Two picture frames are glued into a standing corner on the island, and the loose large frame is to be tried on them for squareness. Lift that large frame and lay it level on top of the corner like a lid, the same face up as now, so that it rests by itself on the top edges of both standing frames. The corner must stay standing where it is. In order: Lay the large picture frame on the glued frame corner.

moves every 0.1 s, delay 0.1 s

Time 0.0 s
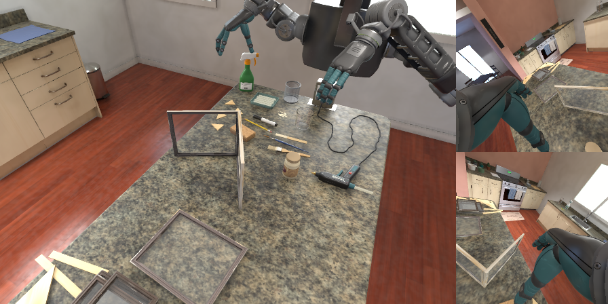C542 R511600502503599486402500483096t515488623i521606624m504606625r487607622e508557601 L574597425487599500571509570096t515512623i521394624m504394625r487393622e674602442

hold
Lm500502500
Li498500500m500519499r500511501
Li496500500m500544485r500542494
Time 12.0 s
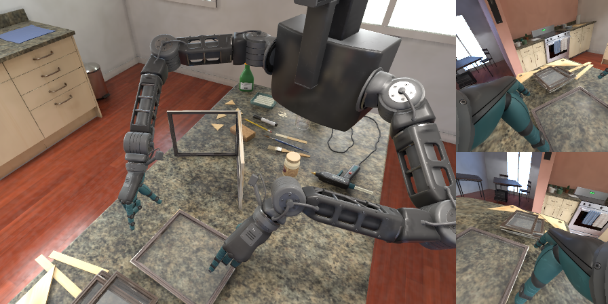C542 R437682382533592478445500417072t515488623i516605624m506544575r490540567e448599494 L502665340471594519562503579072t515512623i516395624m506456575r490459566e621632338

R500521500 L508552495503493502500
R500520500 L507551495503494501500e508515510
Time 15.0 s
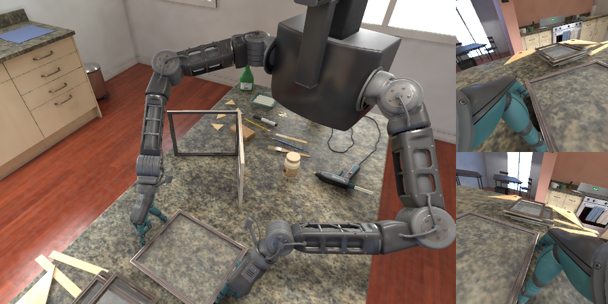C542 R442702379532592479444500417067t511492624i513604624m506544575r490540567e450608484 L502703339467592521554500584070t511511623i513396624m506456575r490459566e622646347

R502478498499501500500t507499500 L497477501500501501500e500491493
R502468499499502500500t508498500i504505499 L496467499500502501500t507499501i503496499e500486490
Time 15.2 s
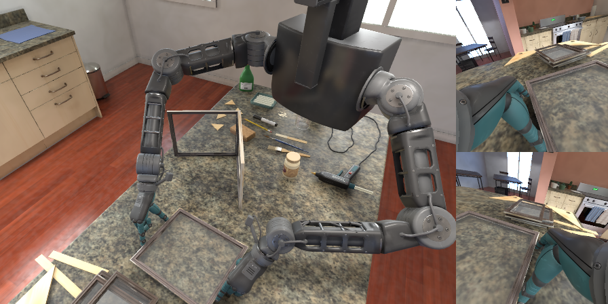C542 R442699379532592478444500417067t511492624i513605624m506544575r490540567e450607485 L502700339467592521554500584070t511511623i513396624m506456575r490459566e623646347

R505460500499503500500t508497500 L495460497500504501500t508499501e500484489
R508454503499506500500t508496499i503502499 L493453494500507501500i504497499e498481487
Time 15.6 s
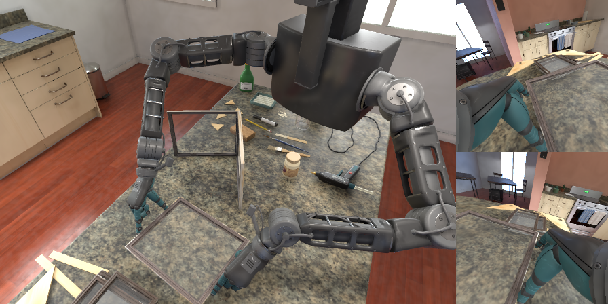C542 R444682381530592476438499421069t512490623i514606624m506544575r490540567e448600492 L501683336469592523560501580070t512510623i515394624m506456575r490459566e623639342

R518450507499515500500t509496499i503503499 L487450484501516501500t510501500i503497499
R521454508499517500500t510497499 L484452484501517501500
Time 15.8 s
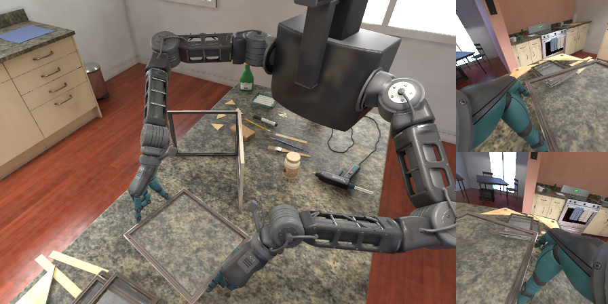C542 R446671382528592473430500428071t512489623i516606623m506544575r490540567e448597497 L499672332472592526568500573071t513511623i515396624m506456575r490459566e622634339

R523457508499517499500t510497500 L483456485500517501500i503496499
R523459507499518499500t512498500 L481460486500518501500
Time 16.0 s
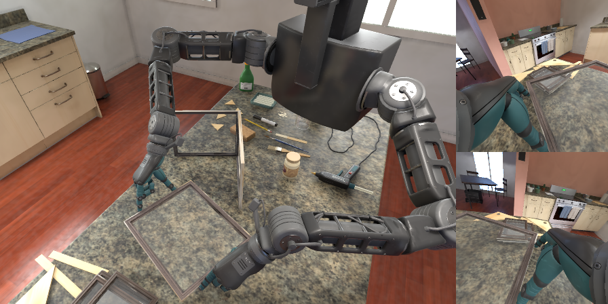C542 R450662385524592469422499438073t512487622i516606623m506544575r490540567e448595502 L496663328475592530577500564071t514512623i515396624m506456575r490459566e619629337

R525462505499518500500i502501500e501484495 L481463487501518500500t510500500
R526464504499518500500 L480465488501518500500i503497499
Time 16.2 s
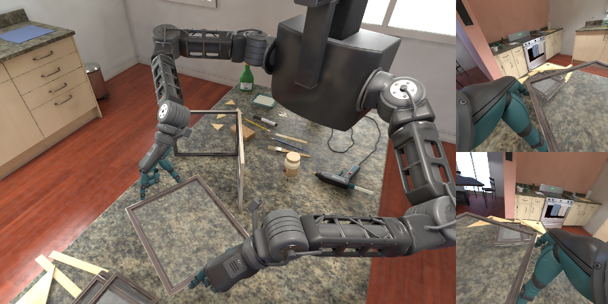C542 R455654387520592466414500449073t512487623i516607623m506544575r490540567e448593503 L493655325479592533584500554071t513511623i515394624m506456575r490459566e615626336

R525466503500518500500t513499500 L480466490501518501500
R523470501500516500500t513500500i502501500 L481470494500516501500t511502500
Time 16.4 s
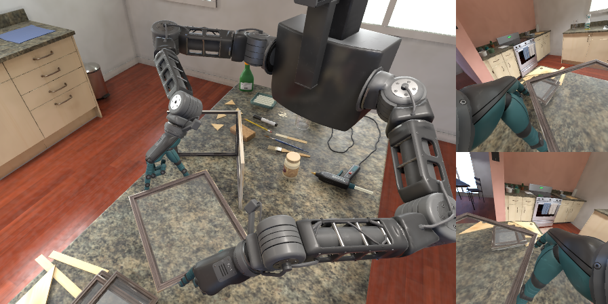C542 R460647388515592464408499460074t513486622i516606623m506544575r490540567e448589502 L489648321484592536591500542071t514511623i515394624m506456575r490459566e608622335

R520475499499513500500 L483474496500513501500t512502500
R516480498499510500500 L487479499501510501500
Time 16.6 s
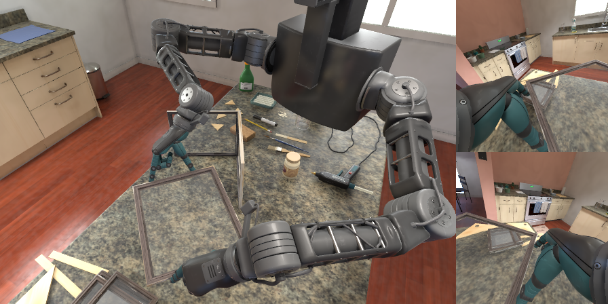C542 R464641388511592463405499470074t513486622i516606623m506544575r490540567e448586499 L486642319488592537595500531071t514512623i515395624m506456575r490459566e601619335

R511485498500507500500t514502501 L491485502501507501500
R506490497t515502501 L494492504
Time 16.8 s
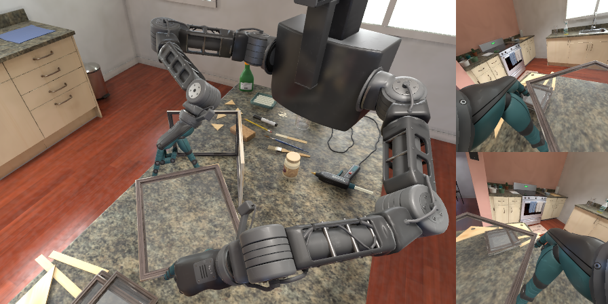C542 R466638389509592462403499476074t513486622i515606623m506544575r490540567e449584496 L484638318490592538597500525071t514512623i515395624m506456575r490459566e595617336

R503496497499502500500i502500500 L496497506500501500500
Rt515502501
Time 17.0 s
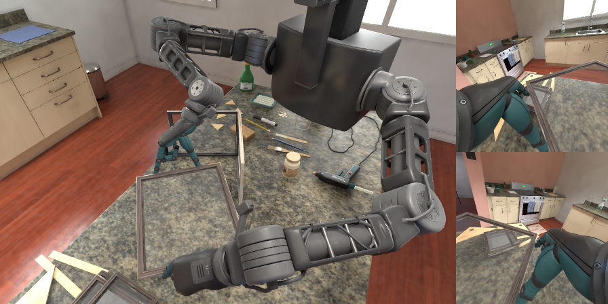C542 R467636389508592462403499477074t513486622i515607623m506544575r490540567e449583495 L484637318490592538597500524071t514512623i515395624m506456575r490459566e593616336

L498498506
Rt516503501 Lt512502500
Lt513502499
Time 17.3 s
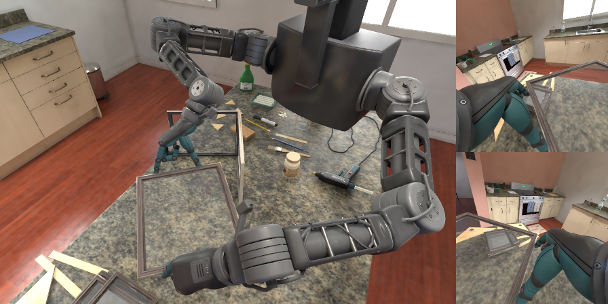C542 R467637389508592462403499478074t513486622i515606623m506544575r490540567e449583495 L484637318491592538597500523071t514512623i515395624m506456575r490459566e593615336

hold
Rt516504501i502500500 B499499500
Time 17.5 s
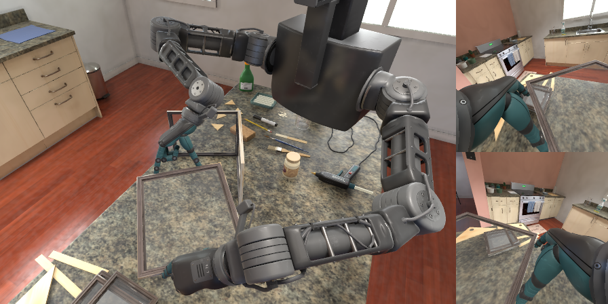C542 R467637389508592462403499477074t514486622i515606623m506544575r490540567e449583495 L484637318491592538597500524072t514512623i515395624m506456575r490459566e593615336

Li504496498 B494498497
Ri501499500 Lt515502499 B484495492
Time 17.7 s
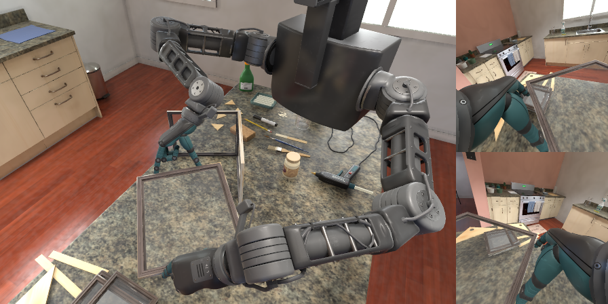C542 R467637389508592462403499477074t514486622i515606623m506544575r490540567e449583495 L484637318491592538597500523072t514512623i515395624m506456575r490459566e593615336

Rt516505502i501498501 Lt513502500 B472491487
R501499499i501496501 B462488482
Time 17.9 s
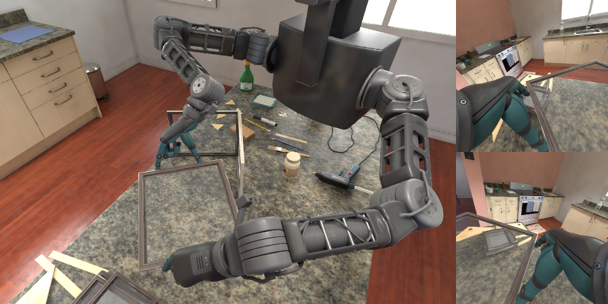C542 R468636394508592462402499479074t514486622i515606623m506544575r490540567e450583499 L484637323491592538598500522072t515512623i515395624m506456575r490459566e593615339

Rt516506502i502495502 Li503495498 B453485478
Ri502494502 Lt512501500 B447482475
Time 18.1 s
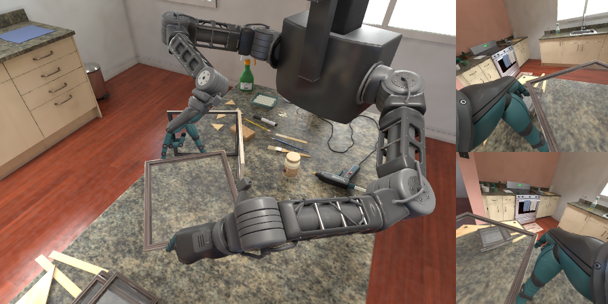C542 R470636406507592462402499482073t514486622i515605623m506544575r490540567e455583510 L484637334493592538598500519072t515512623i515395624m506456575r490459566e594615346

Rt516506502i502493502 Li503494498 B442479473
Ri502493502 Li503493497 B440476471
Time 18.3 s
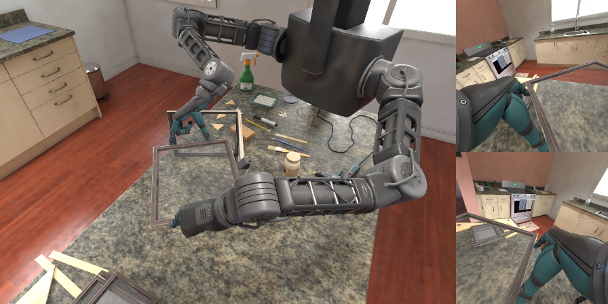C542 R474636422505592461401499485072t514486622i515603624m506544575r490540567e462583525 L485637350494592538599500515072t515512623i515395624m506456575r490459566e595615356

Rt516507502i502493502 B440475471
Ri502493502 B443475472
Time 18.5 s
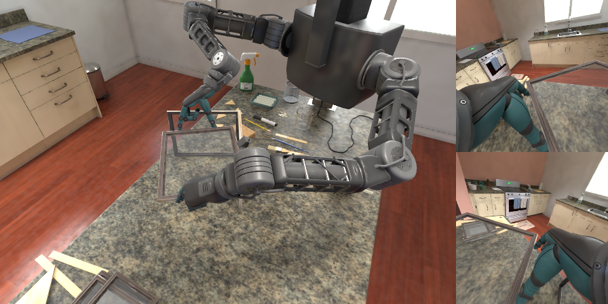C542 R478637441503592461400499490070t514487623i515601625m506544575r490540567e471583543 L485637368496592539599500511072t514512623i515394624m506456575r490459566e596615369

Rt517506502i502493502 Lt513502499i504494497 B448475474
B454477476
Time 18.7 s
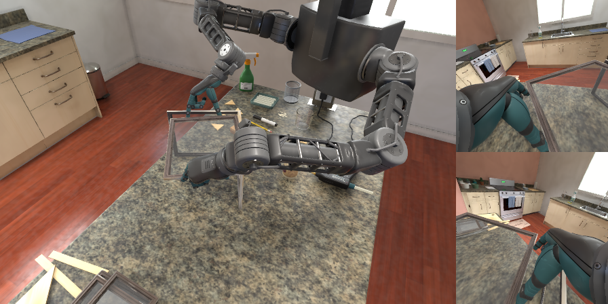C542 R482637458502592461400499494068t514488623i515598625m506544575r490540567e480583561 L486637385498592539600500507072t514512623i515394623m506456575r490459566e597615381

B462481480
Rt517506502i502495501 Lt514502499i504493497 B471485485
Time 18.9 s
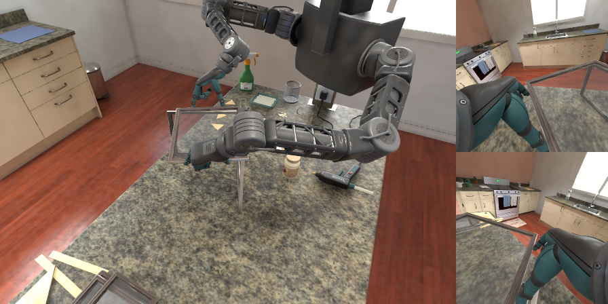C542 R485637472500592461400499498068t514487623i515597626m506544575r490540567e487583576 L487637399499592539600500503072t515512623i515394623m506456575r490459566e597615392

Li504493497 B481489490
Ri502496501 Lt512502500i504493497
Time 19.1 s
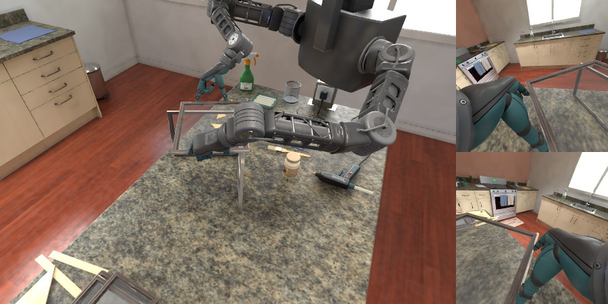C542 R487637480499592461400499500068t514487623i515596626m506544575r490540567e492583586 L488637407500592539600500501072t515512623i515394623m506456575r490459566e598615399

Lt511502500i504493497
Rt518506501 Li504493497
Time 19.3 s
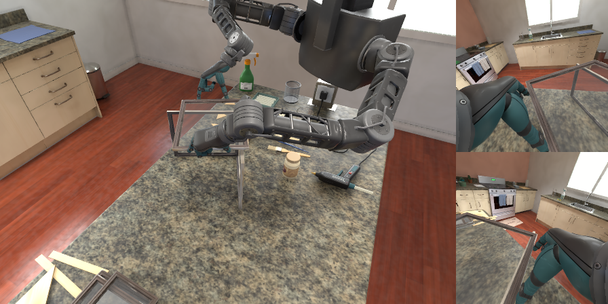C542 R487637482499592461400499500067t514488623i515596626m506544575r490540567e494583589 L488638409500592539600500501072t514512623i515393623m506456575r490459566e598615402

Lt511502499i504493497
Ri502497501 Lt511503499
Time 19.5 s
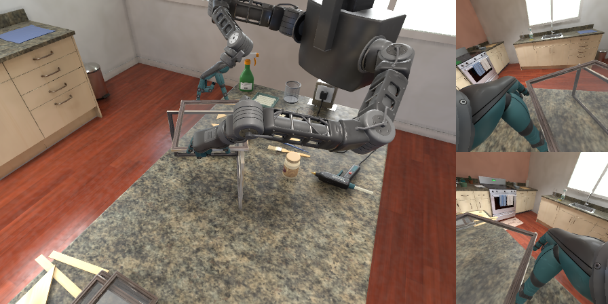C542 R487636481499592461400499500067t515488623i516596626m506544575r490540567e494583589 L487637408500592539600500501072t514511623i515393623m506456575r490459566e598615401

Lt512503499
Lt513503499
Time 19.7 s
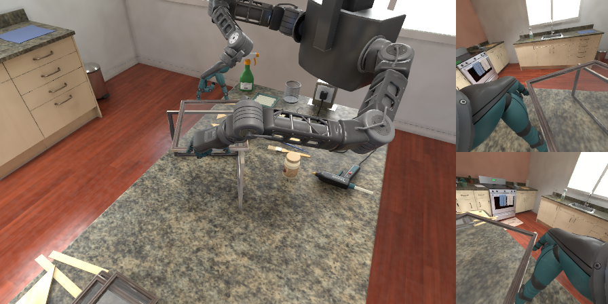C542 R487637481499592461400499500067t515488623i516596626m506544575r490540567e494583589 L487637408500592539600500501072t513511623i515393623m506456575r490459566e598615401

Ri501498500 Lt510503499
Ri501499500
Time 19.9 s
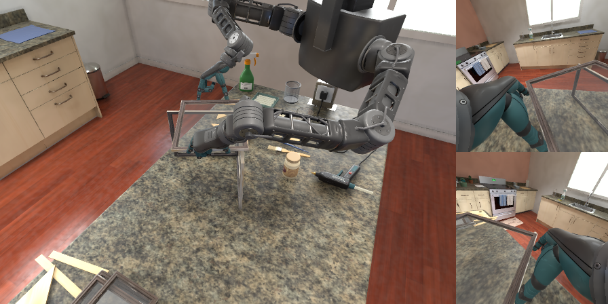C542 R487637481499592461400499500067t515488623i516596626m506544575r490540567e494583589 L487637408500592539600500501072t513511623i515393623m506456575r490459566e598615401

Lt508503499
Lt507503499i505494497
Lt508504499i505494497
Lt503504499
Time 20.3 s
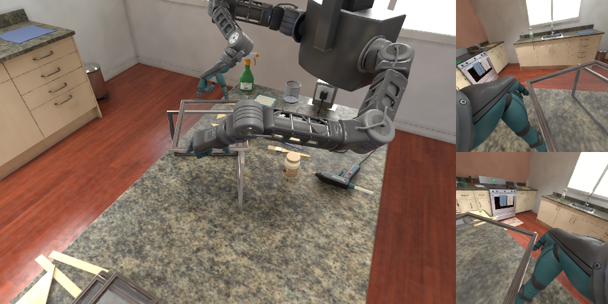C542 R487637481499592461400499500067t516488623i516596626m506544575r490540567e494583589 L487637408500592539600500501072t512511623i515392623m506456575r490459566e598615401

Lt502504498
Lt504503499
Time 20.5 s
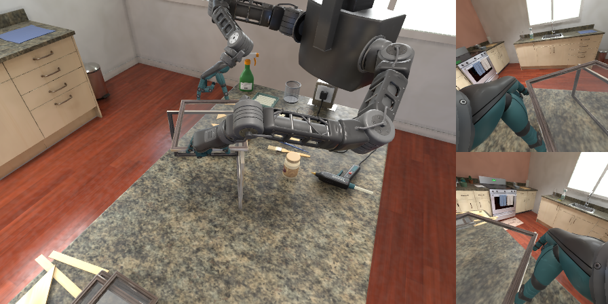C542 R487637481499592461400499500067t516488623i516596626m506544575r490540567e494583589 L487637408500592539600500501074t510512623i515391622m506456575r490459566e598615401

Rt515506501 Lt510503499i506497498
Lt510502500i506498499
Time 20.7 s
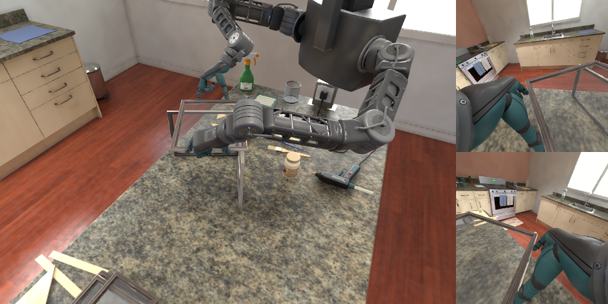C542 R488637481499592461400499500067t517488623i516596626m506544575r490540567e494583588 L487637408500592539600500502075t509513622i514390622m506456575r490459566e598615401

R499500497t514506501 L499500506t508502500
R498507495 L497507505t508501500i506498499
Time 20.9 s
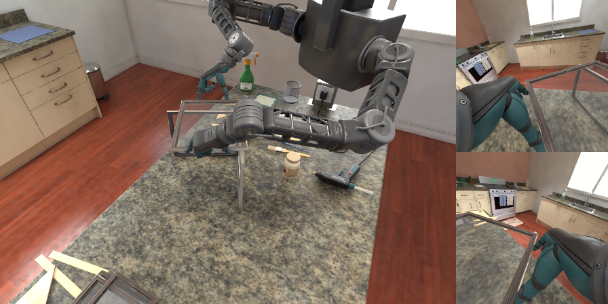C542 R487637481499592461400499500067t517488623i516596626m506544575r490540567e494583588 L487637408500592539600500502075t510513622i515390622m506456575r490459566e598615401

R496514494 L495514504i506498499
R497514495t513506501 L496515504t508500501i506499500
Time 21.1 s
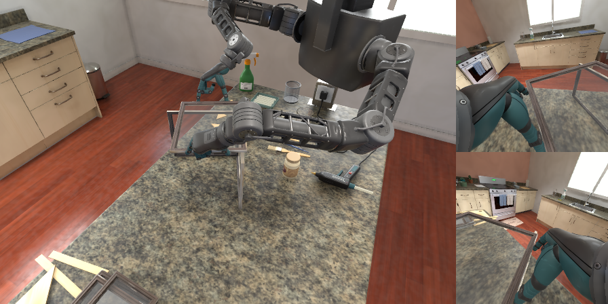C542 R487639481499592461400499500067t517488623i515596626m506544575r490540567e493584588 L487639408499592539600500502075t510513621i515391622m506456575r490459566e598616401

R498510496499502500500t513507501 L497512505t508499501
R499506496t512506501 L499508506
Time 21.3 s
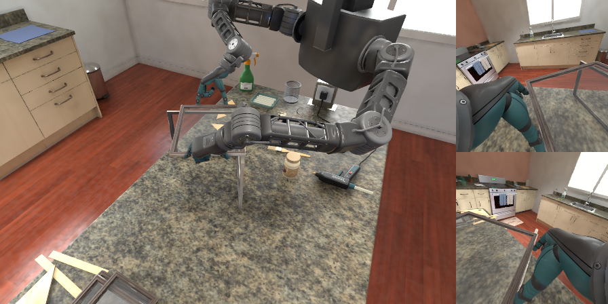C542 R487642481499592461400499500067t517488623i515596626m506544575r490540567e493585588 L486642408500592539600500502075t510513622i515391622m506456575r490459566e597617402

R499504496t512504501 L499505506500502501500i506499500
R499503496t512503500 L499504506t508501500i506500500
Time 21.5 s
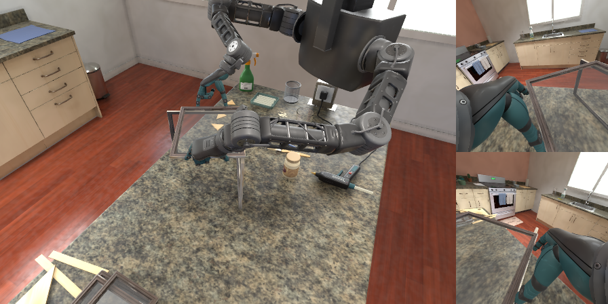C542 R486644481499592461400499501067t516488623i515597626m506544575r490540567e493586587 L486644408499592539600500501074t510513621i515391622m506456575r490459566e597618402

R499503497t512503500 L499504506t508502499
R500502497 Lt508504498i506501500
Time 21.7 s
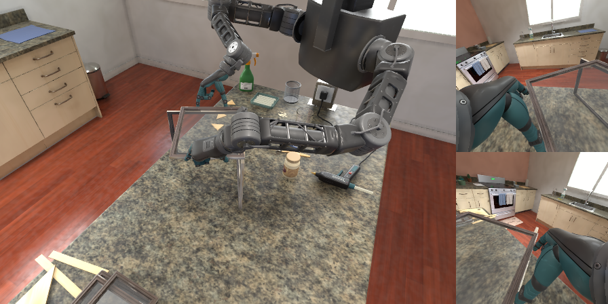C542 R486644480499592461400499501067t516488622i515596626m506544575r490540567e493586587 L486645408499592539600501501075t510513621i515391622m506456575r490459566e597619403

R500502497
Rt513503500 Li505501500
hold
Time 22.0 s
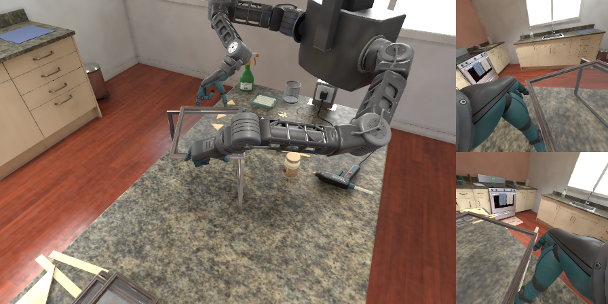C542 R486644481499592461400499500067t516488622i515596626m506544575r490540567e493587587 L485645407498592539600501501076t511515620i516392623m506456575r490459566e597619403

Rt512503501
R500501498 L501501506
R500501506i502499501 L501501497
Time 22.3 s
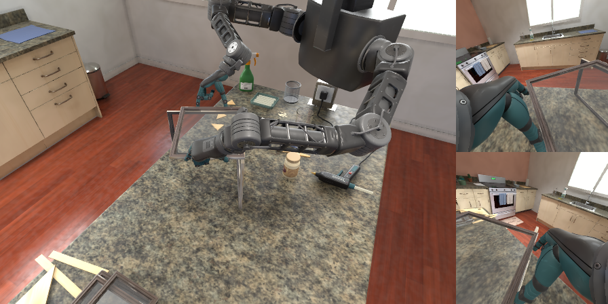C542 R486644481499592461400499500067t516488622i515596626m506544575r490540567e493587587 L485645407498592539600502501076t511515620i516392623m506456575r490459566e597619403

R500501517 L501501487
R500497523t507503500i500504499 L501497480501501499500
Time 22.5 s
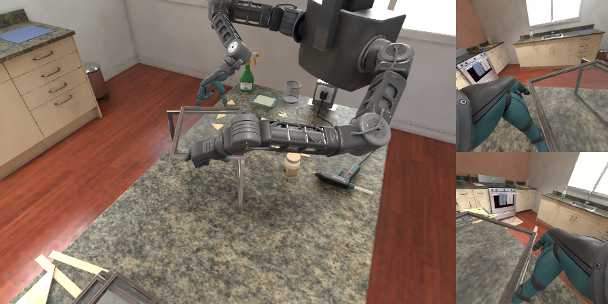C542 R486645483499592461400499501066t523488623i517596627m506544575r490540567e493587588 L485645406499592539600501500076t516516620i519394624m506456575r490459566e597619403

R500491523t495500500i499508498 L500491477t499499502i498498499
R499480520t489498500i498509497 L500480479t498497503i496498499
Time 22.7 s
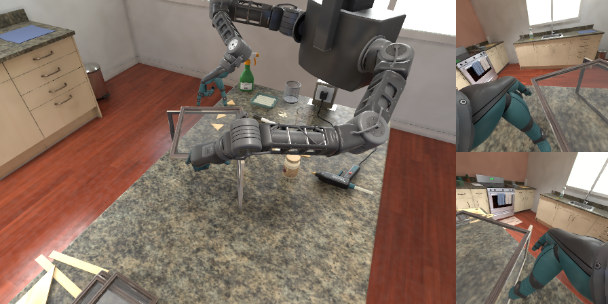C542 R487644488499592460400499501065t527491623i517597626m506544575r490540567e494587594 L486644401499592540600501500076t518517620i520396625m506456575r490459566e596618403

R499470518t489497500i499506498 L500469483i496498499
R500465514 L500464487t498498501i497498499
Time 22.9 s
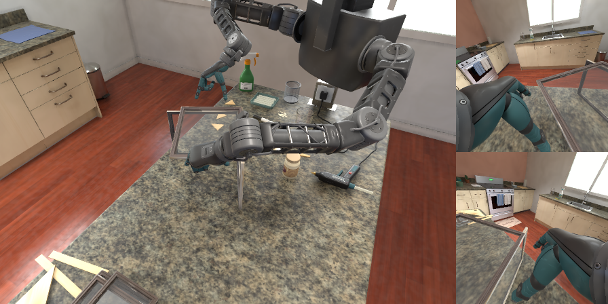C542 R486639492498592460400499502069t520489623i516603625m506544575r490540567e496586599 L486639397500592540600501500073t516514622i517396625m506456575r490459566e594615404

R500466510 L500466490
R500478505i500504499 L500479494
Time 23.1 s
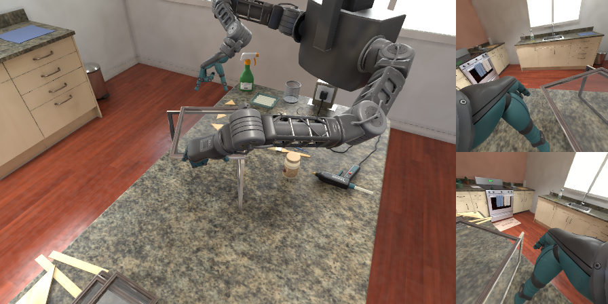C542 R486631495498592460400499502070t516487623i515602625m506544575r490540567e497584603 L485632394499592540600501500073t515513622i516395624m506456575r490459566e592610404

L500492498
hold
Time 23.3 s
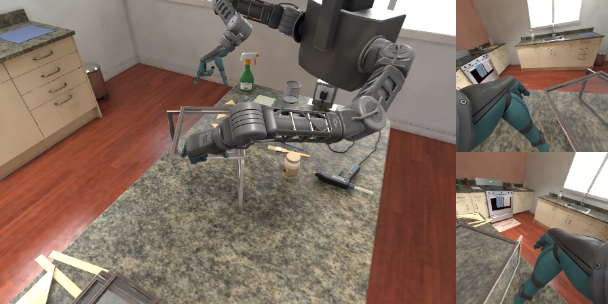C542 R486627496498592460400499502071t515488623i515604624m506544575r490540567e498583604 L485628393500592540600501500073t515513623i515395624m506456575r490459566e590607404

hold
hold
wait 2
